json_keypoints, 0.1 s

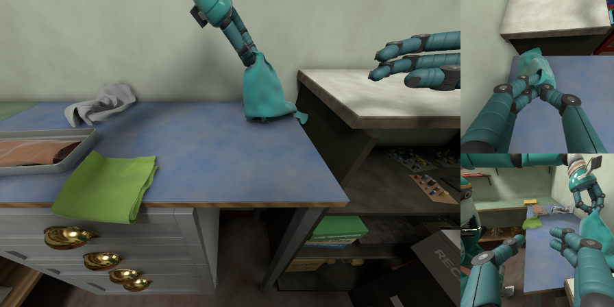R 395 -196 1008, 8 98 -18, 100 -8 1, 40, tips 0 -29 146, 12 28 147, -12 28 147. L 602 -43 986, 21 -62 -76, -97 -7 -22, 0, tips 0 2 145, 12 -4 147, -12 2 145. Base. Head 0 40. Camera 193 0 1054, 77 0 -64, 0 -100 0
{"right": {"points": [385.4, -313.4, 1029.2, 365.3, -193.4, 1007.3, 424.9, -198.2, 1008.0], "thumb": [0.0, -29.1, 145.6], "index": [11.5, 27.6, 146.8], "middle": [-11.5, 27.9, 146.7]}, "left": {"points": [577.0, 31.0, 1077.3, 592.6, -43.5, 984.1, 612.1, -42.2, 988.4], "thumb": [0.0, 1.7, 144.9], "index": [11.5, -3.8, 147.3], "middle": [-11.5, 1.9, 145.0]}, "base": [0.0, 0.0, 0.000], "head": [0.000, 0.699]}

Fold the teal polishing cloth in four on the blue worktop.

{"right": {"points": [385.1, -313.2, 1029.2, 365.0, -193.2, 1007.1, 424.6, -198.0, 1007.9], "thumb": [0.0, -29.2, 145.6], "index": [11.5, 27.7, 146.7], "middle": [-11.5, 27.7, 146.7]}, "left": {"points": [564.4, 29.7, 1110.9, 580.7, -44.0, 1017.1, 600.2, -42.1, 1021.1], "thumb": [0.0, -18.3, 132.9], "index": [11.5, 14.8, 137.3], "middle": [-11.5, 14.1, 137.6]}, "base": [0.1, 0.2, 0.001]}
